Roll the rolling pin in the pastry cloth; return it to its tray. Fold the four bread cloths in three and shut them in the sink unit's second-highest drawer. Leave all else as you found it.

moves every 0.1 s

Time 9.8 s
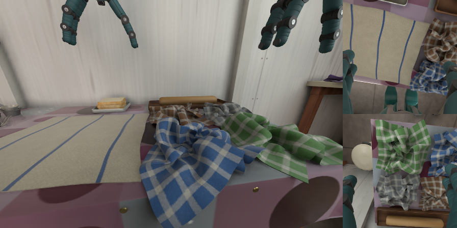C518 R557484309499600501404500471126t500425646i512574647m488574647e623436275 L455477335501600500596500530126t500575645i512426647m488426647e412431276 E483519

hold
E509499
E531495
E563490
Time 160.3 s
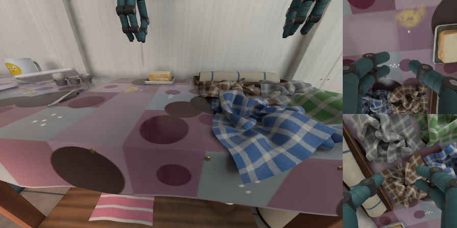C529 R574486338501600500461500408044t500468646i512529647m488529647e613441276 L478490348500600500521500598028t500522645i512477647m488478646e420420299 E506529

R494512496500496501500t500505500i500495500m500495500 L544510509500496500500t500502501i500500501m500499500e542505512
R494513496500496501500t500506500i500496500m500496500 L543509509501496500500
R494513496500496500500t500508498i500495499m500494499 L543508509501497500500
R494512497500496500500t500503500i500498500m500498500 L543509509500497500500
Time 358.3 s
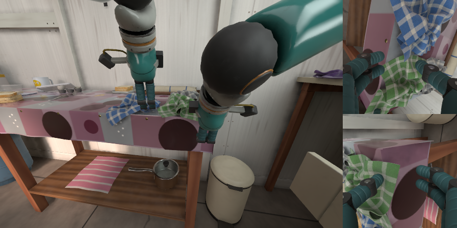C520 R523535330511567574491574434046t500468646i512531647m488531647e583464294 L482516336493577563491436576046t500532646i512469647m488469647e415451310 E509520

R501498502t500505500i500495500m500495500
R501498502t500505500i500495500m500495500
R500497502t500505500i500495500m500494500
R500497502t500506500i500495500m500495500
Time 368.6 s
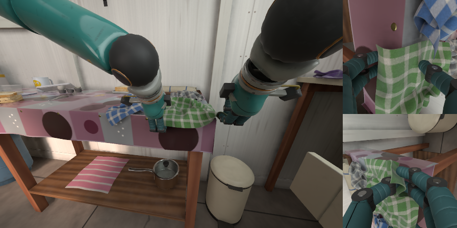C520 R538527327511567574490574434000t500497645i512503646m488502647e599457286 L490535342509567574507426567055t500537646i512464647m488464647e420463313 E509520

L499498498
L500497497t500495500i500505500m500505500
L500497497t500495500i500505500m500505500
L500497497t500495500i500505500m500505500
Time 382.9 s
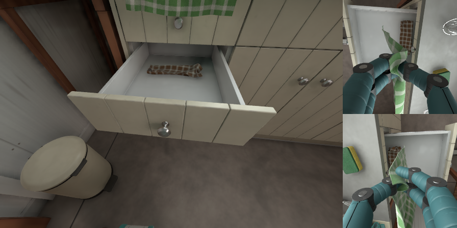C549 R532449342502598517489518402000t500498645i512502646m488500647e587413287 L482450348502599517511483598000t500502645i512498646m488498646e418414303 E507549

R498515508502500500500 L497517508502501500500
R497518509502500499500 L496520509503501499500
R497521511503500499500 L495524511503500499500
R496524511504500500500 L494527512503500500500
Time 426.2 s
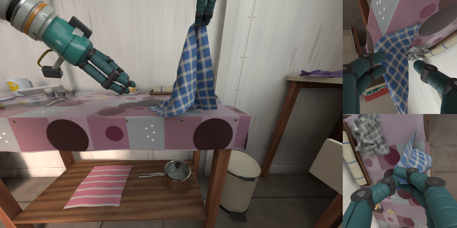C520 R518464339499593536485536408000t500496645i512499645m488505647e588421289 L468504329559560554459464584040t500529645i512473646m488472647e371450264 E500520

R490474496495507502500 L501494498496504487500
R491475495496508502500 L502495498495503488500
R492476495497509502500 L502496498494503489500
R492478495497509503500 L502496497494504490500
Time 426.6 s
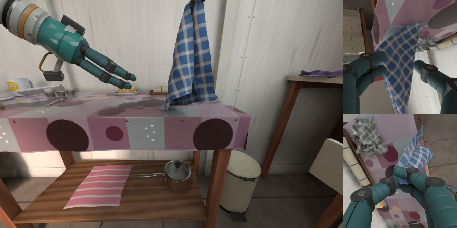C520 R514454336500595531472529409000t500496645i512499645m488505647e581417288 L469502327571552546459478588040t500529645i512473646m488472647e369449260 E500520

R493480495498508503500 L502496498495503490500
R493482495498507502500e489489495 L503496499496502491500
R493481495498508502500 L502498498495503492500
R493480495498508502500 L503497497495503491500
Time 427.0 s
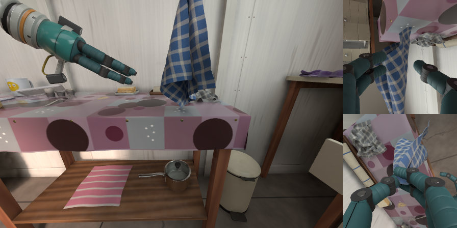C520 R511445334500596527461525412000t500496645i512499645m488505647e576412287 L471500326580545540460490591040t500529645i512473646m488472647e368451260 E500520

R493482495497507502500 L503497497495503491500
R495485496498507502500 L503497498496503492500
R496488497499505502500 L502497499497502494500
R497492498499503501500 L501498498498501496500
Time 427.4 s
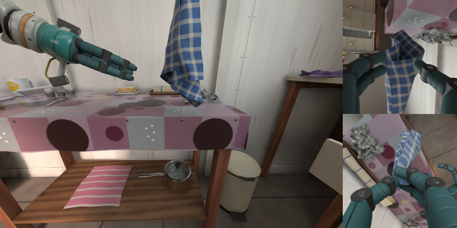C520 R509439332499597525453521414000t500496645i512499645m488505647e572410286 L472499325586539534463499593040t500529645i512473646m488472647e367457259 E500520

R498496498499502500500 L501499499499501497500
R499498499
hold
hold
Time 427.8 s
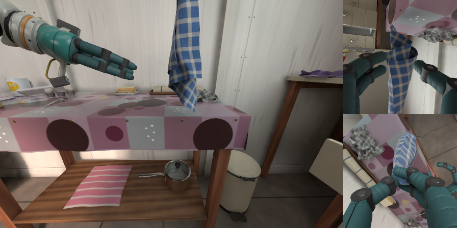C520 R508438331500597524452521415000t500496645i512499645m488505647e570409286 L472499325587537534464500593040t500529645i512473646m488472647e367459258 E500520

hold
hold
hold
L501500499
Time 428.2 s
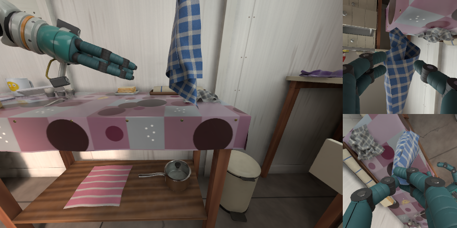C520 R508438331500597524452521415000t500496645i512499645m488505647e570409286 L472499325587537534464500593040t500529645i512473646m488472647e367459258 E500520

hold
L500500500
hold
hold
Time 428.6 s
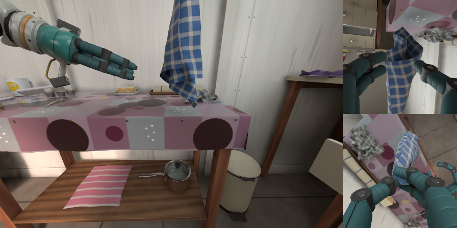C520 R508438331500597524452521415000t500496645i512499645m488505647e570409286 L472499325587537534464500593040t500529645i512473646m488472647e367459259 E500520

hold
hold
hold
hold
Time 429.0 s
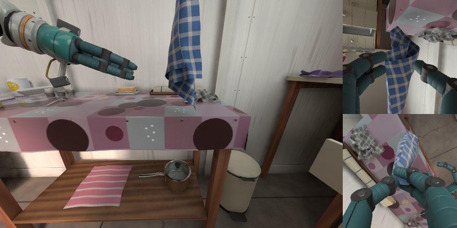C520 R508438331500597524452521415000t500496645i512499645m488505647e570409286 L472499325587537534464500593040t500529645i512473646m488472647e367459259 E500520

hold
hold
hold
hold
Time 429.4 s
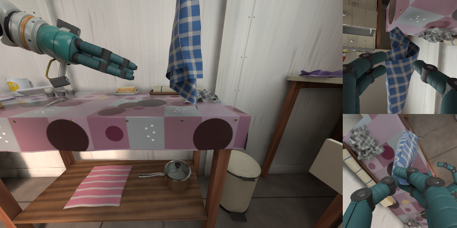C520 R508438332500597524452521415000t500496645i512499645m488505647e570409286 L472499325587537534464500593040t500529645i512473646m488472647e367459259 E500520

hold
hold
hold
hold
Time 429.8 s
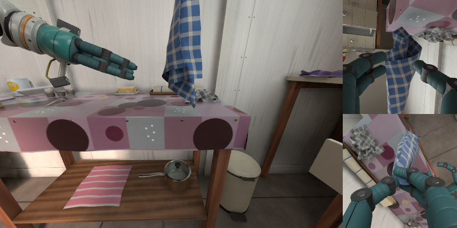C520 R508438331500597524452521415000t500496645i512499645m488505647e570409286 L472499325587537534464500593040t500529645i512473646m488472647e367459259 E500520

hold
hold
hold
hold
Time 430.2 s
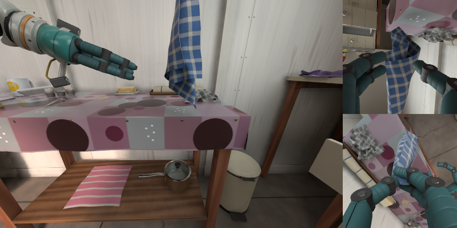C520 R508438331500597524452521415000t500496645i512499645m488505647e570409286 L472499325587537534464500593040t500529645i512473646m488472647e367459259 E500520

hold
hold
hold
hold
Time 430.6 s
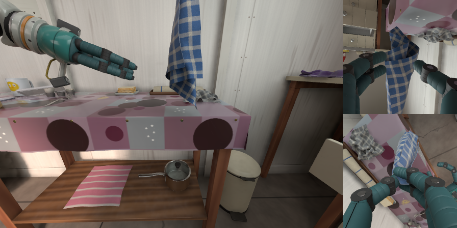C520 R508438331500597524452521415000t500496645i512499645m488505647e570409286 L472499325587537534464500593040t500529645i512473646m488472647e367459259 E500520

R500500500500504501500
R500500500500508502500
R500500500500512503500
R501500500500515504500
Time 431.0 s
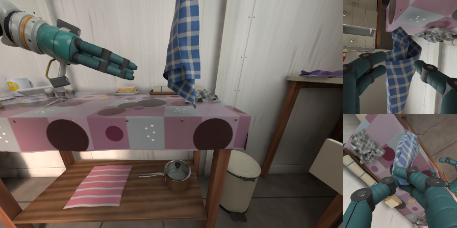C520 R508438331500597524442519421000t500496645i512499645m488505647e570409286 L472499325587537534464500593040t500529645i512473646m488472647e367459259 E500520

R501500500500517505500e501496496
R500500500500518505500
R500499500501519504500
R500499500501519504500
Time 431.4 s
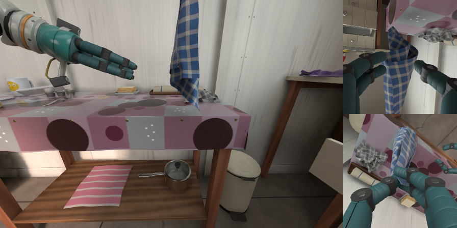C520 R509438332500597524420514442000t500496645i512499645m488504647e571408284 L472498325587537534464500593040t500529645i512473646m488472647e367459259 E500520

R500500500500518505500
R500500500500518505500
R500500500500518504500e499496497
R500500500500518504500
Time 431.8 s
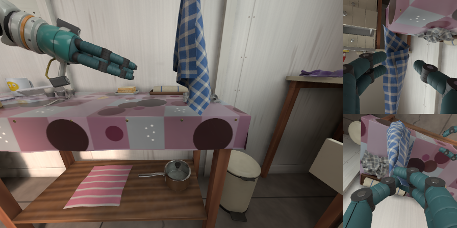C520 R509438332500597524408509463000t500497645i512499645m488504647e570407283 L472499325587537534464500593040t500529645i512473646m488472647e367459258 E500520

R499500500500518505500
R500500501500518505500
R501500500500518504500
R500500500500518504500e499496496
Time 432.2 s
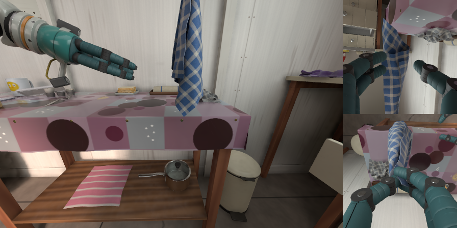C520 R509438332500597524400501493000t500497645i512500645m488503647e570406283 L472499325587537534464500593040t500529645i512473646m488472647e367459258 E500520

R500500500500518505500
R500499500500518505500
R500500500500518504500e501504503
R500500500500518504500
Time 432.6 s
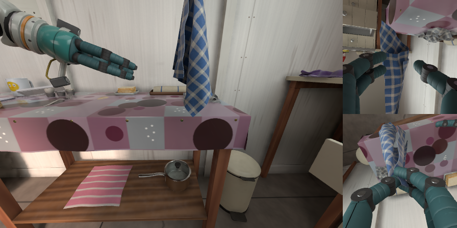C520 R509438332500597524402495520000t500497645i512500645m488503647e570406283 L472499325587537534464500593040t500529645i512473646m488472647e367459259 E500520

R500501500500518504500
R500499500501518505500
R500499500501518505500
R500500500500518504500
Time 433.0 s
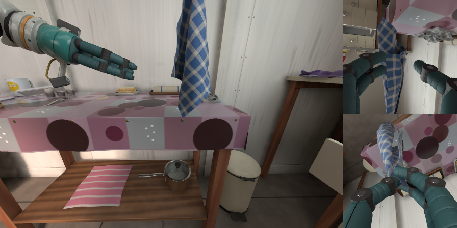C520 R509438332499597525412488546000t500497645i512500645m488503647e571406282 L472499325587537534464500593040t500529645i512473646m488472647e367459259 E500520

R500501500500518504500
R500500500500518505500e500502502
R500499500500518505500
R500500500500519504500
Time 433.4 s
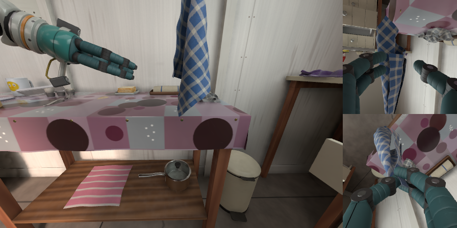C520 R509438332500597525429482568000t500497645i512500645m488503647e570406283 L472498325587537534464500593040t500529645i512473646m488472647e367459259 E500520

R500500500500519504500
R500500500500518505500
R500500500500518505500
R500500500500518504500
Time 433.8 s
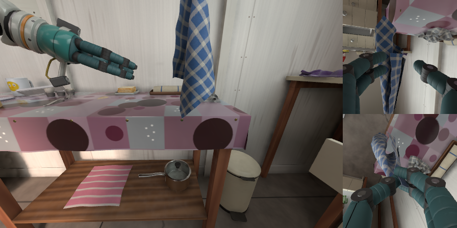C520 R509438332500597524452479585000t500497645i512500645m488503647e570405282 L472498325587537534464500593040t500529645i512473646m488472647e367459259 E500520

R500500500500518504500e501502502
R500500500500518505500
R501500500500518505500
R500500500500518504500
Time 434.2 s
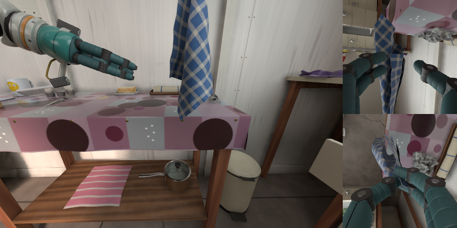C520 R509438332500597524478476595000t500497645i512500645m488504647e570406282 L472499325587537534464500593040t500529645i512473646m488472647e367459258 E500520

R500500500500518504500
R500500500500518504500
R500500500500518505500
R499500500500518505500
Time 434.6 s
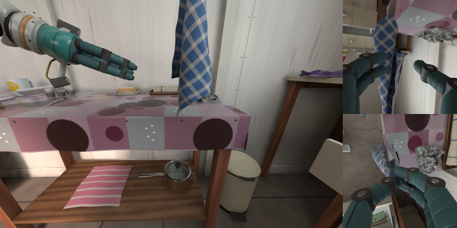C520 R509438332499597524507476597000t500497645i512500645m488503647e570405282 L472499325587537534464500593040t500529645i512473646m488472647e367459258 E500520

R500500500500518504500e500504503
R500500500500518504500
R500500500500518504500
R500499500500517504500
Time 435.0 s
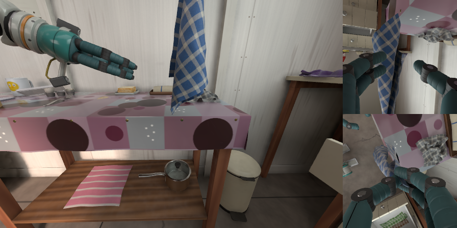C520 R509438332500597524534478591000t500497645i512500645m488503647e570406282 L472498325587537534464500593040t500529645i512473646m488472647e367459258 E500520

R500500500500514503500
R500500500500509502500
R500500500501504501500
hold
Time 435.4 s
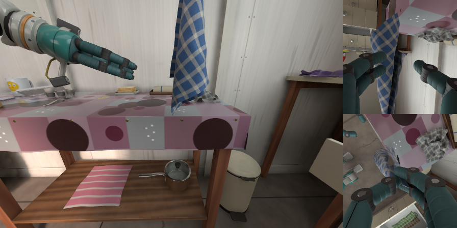C520 R509438332500597524545478587000t500497645i512500645m488504647e570405282 L472498325587537534464500593040t500529645i512473646m488472647e367459258 E500520

R500500500500501501500
R500500500
R500500500500500500500
hold
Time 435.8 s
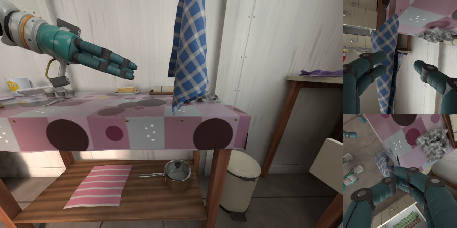C520 R509438332500597524545479586000t500497645i512500645m488504647e570405282 L472499325587537534464500593040t500529645i512473646m488472647e367459258 E500520

hold
hold
hold
hold
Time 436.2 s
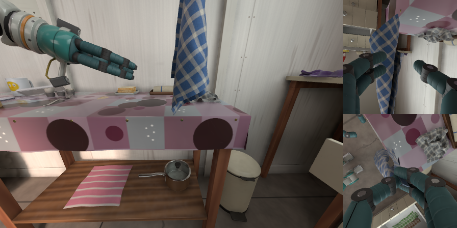C520 R509438332500597524545478587000t500497645i512500645m488504647e570405282 L472499325587537534464500593040t500529645i512473646m488472647e367459259 E500520

hold
hold
hold
hold
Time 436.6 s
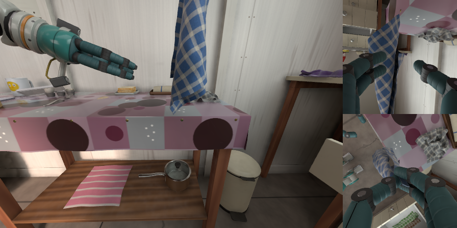C520 R509438332500597524545478587000t500497645i512500645m488504647e570405282 L472498325587537534464500593040t500529645i512473646m488472647e367459259 E500520

hold
hold
hold
hold
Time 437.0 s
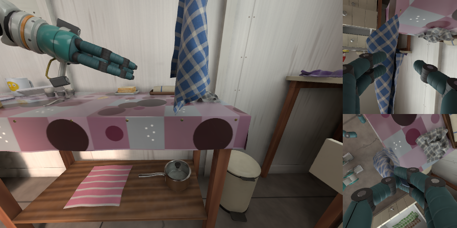C520 R509438332500597524545478587000t500497645i512500645m488504647e570405282 L472498325587537534464500593040t500529645i512473646m488472647e367459259 E500520

hold
hold
hold
hold
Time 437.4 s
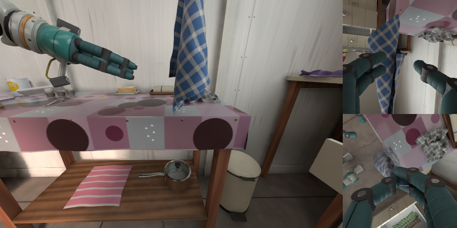C520 R509438332500597524545478587000t500497645i512500645m488504647e570405282 L472498325587537534464500593040t500529645i512473646m488472647e367459259 E500520

hold
hold
hold
hold
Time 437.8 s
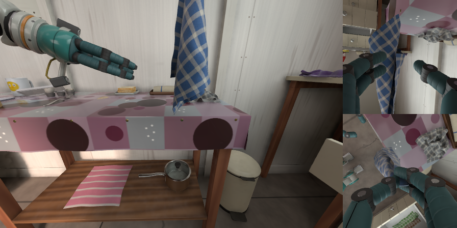C520 R509438332500597524545478587000t500497645i512500645m488504647e570405282 L472498325587537534464500593040t500529645i512473646m488472647e367459259 E500520

hold
hold
hold
hold
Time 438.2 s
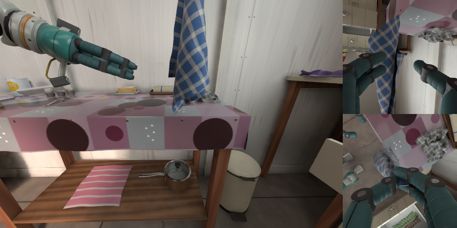C520 R509438332500597524545478587000t500497645i512500645m488504648e570405282 L472498325587537534464500593040t500529645i512473646m488472647e367459259 E500520

hold
hold
hold
hold
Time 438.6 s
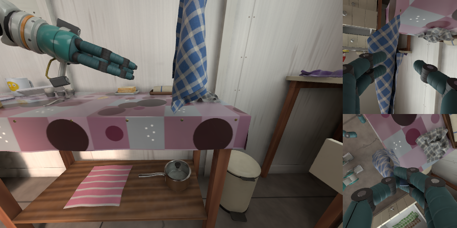C520 R509438332500597524545478587000t500497645i512500645m488504648e570405282 L472498325587537534464500593040t500529645i512473646m488472647e367459259 E500520

hold
hold
hold
hold
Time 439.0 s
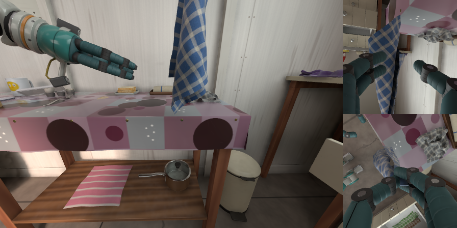C520 R509438332500597524545478587000t500497645i512499645m488504648e570405282 L472498325587537534464500593040t500529645i512473646m488472647e367459259 E500520

hold
hold
hold
hold
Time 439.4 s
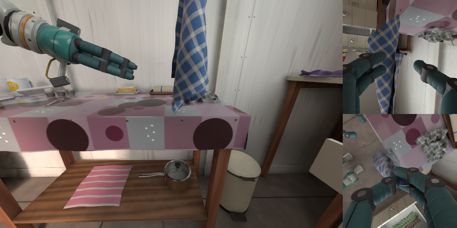C520 R509438332500597524545478587000t500497645i512499645m488504648e570405282 L472498325587537534464500593040t500529645i512473646m488472647e367459259 E500520

hold
hold
hold
hold
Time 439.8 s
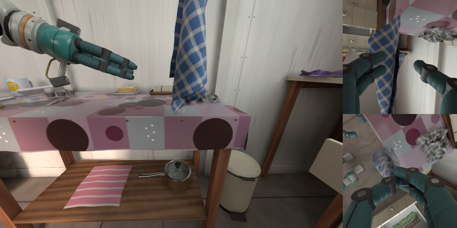C520 R509438332500597524545478586000t500497645i512499645m488504648e570405282 L472498325587537534464500593040t500529645i512473646m488472647e367459259 E500520

hold
hold
hold
hold
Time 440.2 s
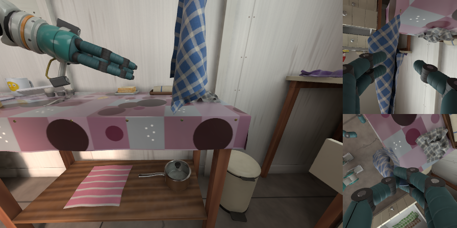C520 R509438332500597524545478586000t500497645i512499645m488504648e570405282 L472499325587537534464500593040t500529645i512473646m488472647e367459259 E500520

hold
hold
hold
hold
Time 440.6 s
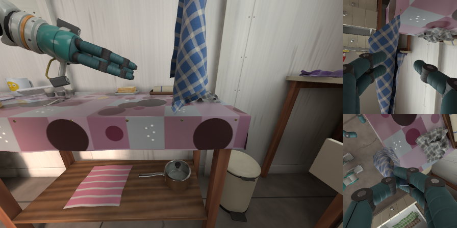C520 R509438332500597524545478587000t500497645i512499645m488504648e570405282 L472498325587537534464500593040t500529645i512473646m488472647e367459259 E500520

hold
hold
hold
hold
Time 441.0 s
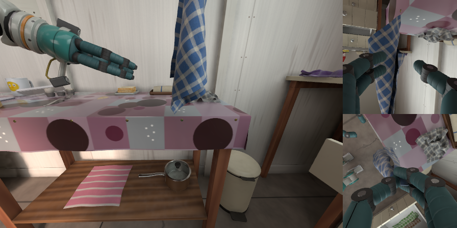C520 R509438332500597524545478587000t500497645i512499645m488505648e570405282 L472499325587537534464500593040t500529645i512473646m488472647e367459259 E500520

hold
hold
hold
hold
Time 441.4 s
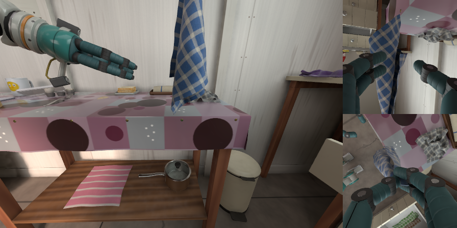C520 R509438332500597524545478587000t500497645i512499645m488505648e570405282 L472498325587537534464500593040t500529645i512473646m488472647e367459259 E500520

L504500501500498501500t500496500i500505500m500505500
L508500502500497501500
L510499502500496500500t500496500i500504500
L510499501500496500500t500497500i500502500m500503500
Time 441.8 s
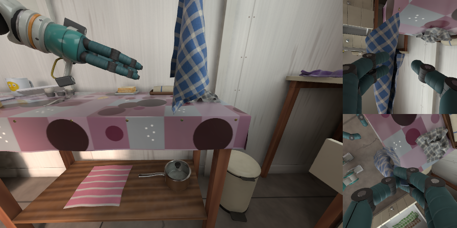C520 R509438332500597524545478587000t500497645i512499645m488505648e570405282 L475498326585538538459500591031t500525645i512477646m488476647e368456261 E500520

L511499502500496500500t500490497i500507498m500508498
L510499502500496500500t500498500i500502500m500502500
L511499501500496500500t500502501i500499500m500499500
L511499502500495500500
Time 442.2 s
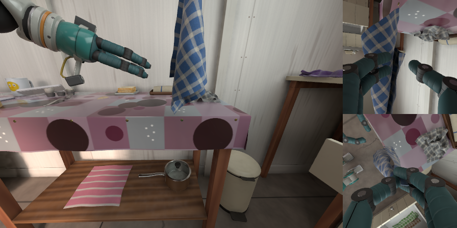C520 R509438332500597524545478586000t500497645i512499645m488505648e570405282 L480498327583537542454501589025t500522644i512480646m488480646e373446267 E500520

L511499503500495501500i500497501
L511499504500494501500
L515499505500493501500
L517499505500492501500
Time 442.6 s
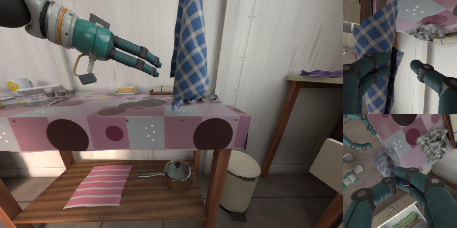C520 R509438332500597524545478587000t500497645i512499645m488505648e570405282 L487497329578537551445500584030t500524645i512477647m488478646e383434274 E500520

L514500503500493501500
L509500502500495500500e513494510
L504500501
hold
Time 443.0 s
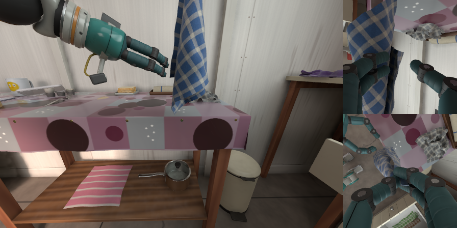C520 R509438332500597524545478587000t500497645i512499645m488505648e570405282 L490497330575537555440500580030t500524645i512477647m488478646e390430279 E500520

hold
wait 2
L502500502
L504500504
L506501506e504505506
